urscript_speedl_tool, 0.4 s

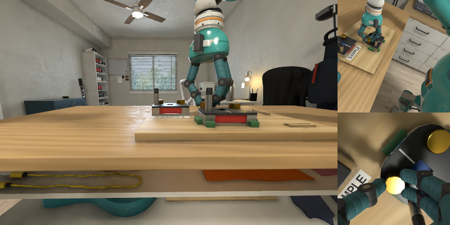R 87 24 313, 1 100 0, 72 0 -69, 15, tips 0 -17 145, 12 15 145, -12 16 146. L -222 -237 166, 88 46 12, 27 -27 -93, 126, tips 0 75 145, 12 -74 147, -12 -74 147. Base. Camera 86, 0 17 99, 100 0 0

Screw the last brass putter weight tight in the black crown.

speedl(in_tool([-0.003, 0.000, 0.000, 0.00, 0.01, -1.20]), a=5) # right
rq_move(209) # right
set_thumb([0.000, -0.027, 0.007]) # right
set_index([0.000, 0.024, 0.006]) # right
set_middle([0.000, 0.022, 0.005]) # right
speedl(in_tool([0.000, 0.000, 0.000, 0.00, 0.00, 0.00]), a=5) # left
rq_move(0) # left
set_thumb([0.000, 0.000, 0.000]) # left
set_index([0.000, 0.000, 0.000]) # left
set_middle([0.000, 0.000, 0.000]) # left
set_base([0.000, 0.000, 0.000])
